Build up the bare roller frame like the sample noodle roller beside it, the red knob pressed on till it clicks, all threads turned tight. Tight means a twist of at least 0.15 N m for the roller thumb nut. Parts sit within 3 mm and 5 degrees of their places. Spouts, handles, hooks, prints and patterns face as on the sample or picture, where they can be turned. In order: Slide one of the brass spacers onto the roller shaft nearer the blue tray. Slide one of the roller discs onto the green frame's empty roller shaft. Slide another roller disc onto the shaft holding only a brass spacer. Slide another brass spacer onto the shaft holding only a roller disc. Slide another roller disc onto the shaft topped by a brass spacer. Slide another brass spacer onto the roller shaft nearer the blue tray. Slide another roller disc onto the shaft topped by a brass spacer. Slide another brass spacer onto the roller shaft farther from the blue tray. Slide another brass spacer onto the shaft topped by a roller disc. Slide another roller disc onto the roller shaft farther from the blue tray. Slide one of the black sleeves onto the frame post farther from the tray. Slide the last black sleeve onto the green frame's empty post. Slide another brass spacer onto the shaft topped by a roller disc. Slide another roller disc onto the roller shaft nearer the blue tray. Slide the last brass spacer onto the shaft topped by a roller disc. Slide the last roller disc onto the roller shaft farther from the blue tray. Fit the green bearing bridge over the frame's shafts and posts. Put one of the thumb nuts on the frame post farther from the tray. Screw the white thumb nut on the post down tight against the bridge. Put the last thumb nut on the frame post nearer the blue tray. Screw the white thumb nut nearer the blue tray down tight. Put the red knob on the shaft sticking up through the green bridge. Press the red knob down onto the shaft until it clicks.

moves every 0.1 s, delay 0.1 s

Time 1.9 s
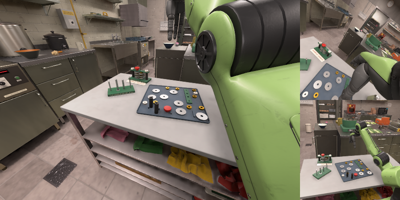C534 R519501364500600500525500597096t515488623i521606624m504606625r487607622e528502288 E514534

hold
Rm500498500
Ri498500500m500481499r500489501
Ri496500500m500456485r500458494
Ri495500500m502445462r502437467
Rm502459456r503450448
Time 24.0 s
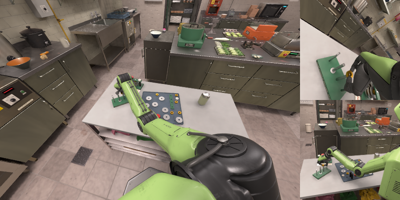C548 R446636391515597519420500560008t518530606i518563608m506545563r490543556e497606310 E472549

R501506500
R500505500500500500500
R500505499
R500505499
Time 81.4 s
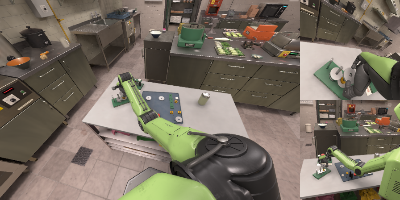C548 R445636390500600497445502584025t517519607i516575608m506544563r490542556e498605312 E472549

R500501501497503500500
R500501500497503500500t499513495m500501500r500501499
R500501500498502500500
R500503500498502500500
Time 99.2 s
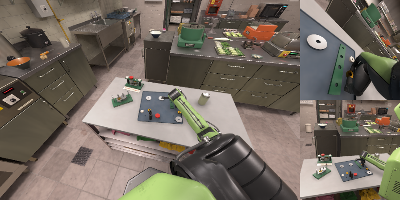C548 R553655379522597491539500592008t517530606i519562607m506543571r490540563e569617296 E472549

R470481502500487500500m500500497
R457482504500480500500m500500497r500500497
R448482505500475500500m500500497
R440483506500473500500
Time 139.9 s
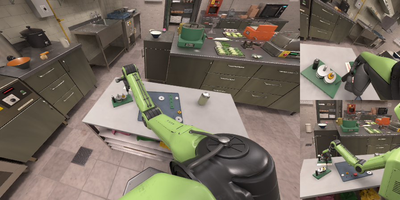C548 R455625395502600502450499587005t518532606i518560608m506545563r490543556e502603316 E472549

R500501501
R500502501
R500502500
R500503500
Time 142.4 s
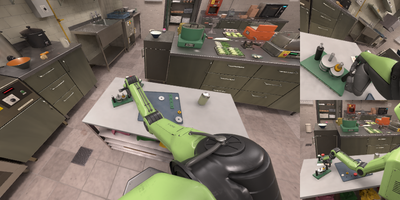C548 R455643395502600502451499587009t518529606i518562608m506545563r490543556e504608312 E472549

Rt500498500m500499502r500499502
Rm500499506r500499505
Rm500498507r500499505
Rm500499507r500499506
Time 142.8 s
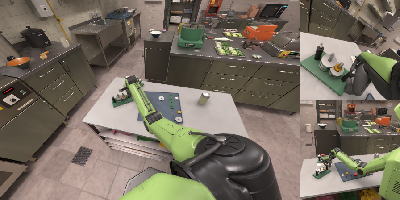C548 R455643395502600502451499587012t518527606i518565607m506544567r490541559e504608312 E472549

Rm500500505r500499505
Rm500501504r500499504
hold
R500499500r500500501
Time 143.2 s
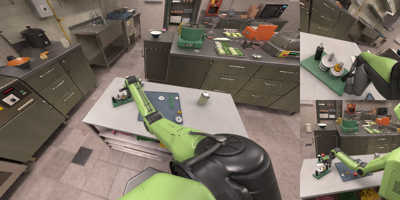C548 R455643395502600502451499587012t518527606i518566607m506543574r490540565e504608312 E472549

R500494500r500500501
R501487500
R504477497500501500500
R510472492500503501500t499496500i499505500
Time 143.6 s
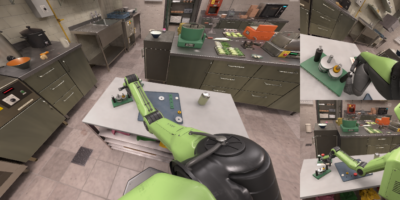C548 R456638395501600502451499587012t518527606i518566607m506544574r490540566e504608312 E472549

R524482482499507501500
R538497471498510502500
R547510465498513502500
R549517463498515502500t500499500
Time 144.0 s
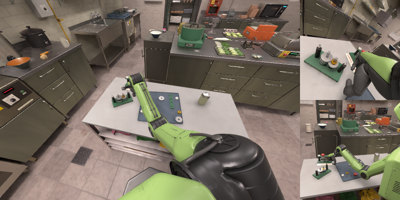C548 R471634384499600500464499593018t517524606i517571607m506544574r490540566e514618305 E472549

R548521464498515502500
R546523465499515502500
R540523470499513502500
R533520476499511502500
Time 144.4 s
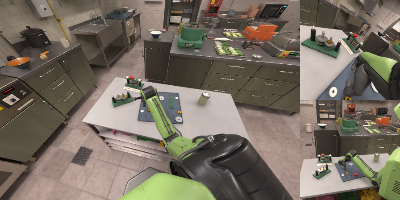C548 R490644369495600500485499599019t517523606i517571607m506544574r490540566e532629290 E472549

R523517483499508501500
R514514489499504500500
R507510494500502500500
R503507498
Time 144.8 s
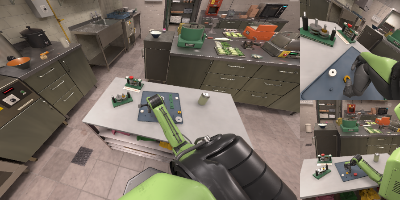C548 R497650364493600500493500600019t517523606i517571607m506544574r490540566e540631283 E472549

hold
hold
hold
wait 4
R500505499500501501500
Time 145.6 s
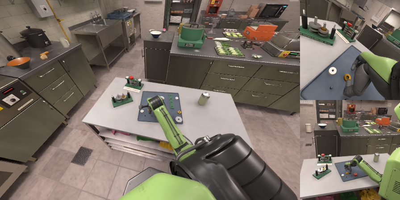C548 R497651363493600500493500600019t517523606i517571607m506544574r490540566e541632283 E472549

R500510499500502502500
R500512500
R500512500t500504500i500496500
R500509500t500505500i500495500
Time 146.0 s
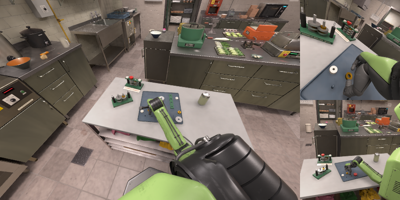C548 R497655363491600500494500600019t517523606i517571607m506544574r490540566e542632281 E472549

R500505499500500500500
R499503499i500495500
Rt500502500i500495500
R500500500i501495500
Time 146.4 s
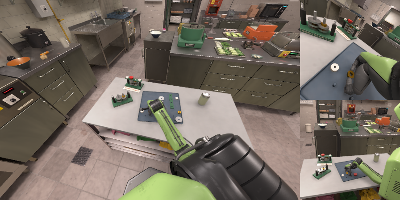C548 R497657363491600499494500600011t517528606i517565608m506544574r490540566e542632280 E472549

Rt500499500i500499500
Rt501502498i501497498m500500499r500500499
Rt501506497i501494497m500500497r500500497
R499499500t501509497i502492496
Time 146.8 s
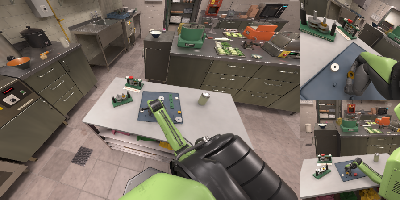C548 R497657363491600499494500600010t517528606i518563607m506544574r490540566e542632280 E472549

R498494501i501492496m500500497r500500497
R494487503500499500500t500506498i501493497m500500497r500500497
R484481506500496500500t500503499i500495499m500500497r500500497
R473478510500493500500i501495498m500500497r500500497
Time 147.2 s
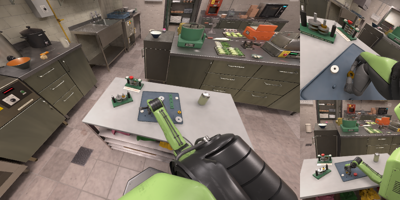C548 R495653364491600499493500600009t518529606i518563608m506544569r490540561e538632283 E472549

R460477516500489500500m500500497r500501497
R450477520500486500500m500500497
R443477522500484500500
R441478523500484500500t500504498i501494497m500501498r500501498
